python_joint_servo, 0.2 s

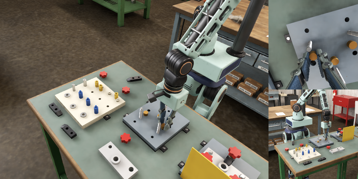R joints -50 37 -36 120 38 35 -12, 420 143 918, 0 0 -100, -1 -100 0, 18. Torso joints 424. Base. Camera 907 434 1543, -55 -53 -65, -73 68 7
arm.servo_j([-0.871, 0.644, -0.620, 2.093, 0.665, 0.603, -0.212])
arm.gripper.move(0.018)
torso.move(0.424)
base.move(0.000, 0.000, 0.000)

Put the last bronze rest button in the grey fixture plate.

arm.servo_j([-0.856, 0.659, -0.602, 2.094, 0.680, 0.586, -0.226])
arm.gripper.move(0.000)
